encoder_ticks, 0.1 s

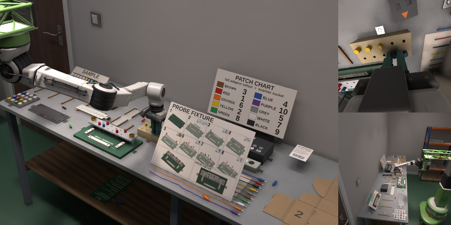R joints 71 77 -104 83 78 -75 15, 813 -344 58, 0 0 -100, 1 -100 0, 16. Torso joints 471. Base. Camera -480 -1333 1079, 71 50 -49, 59 -81 3
2854,2919,864,2987,2935,1199,2215,16,471,0,0,2048

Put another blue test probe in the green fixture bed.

2854,2919,864,2987,2935,1199,2215,0,471,0,0,2048
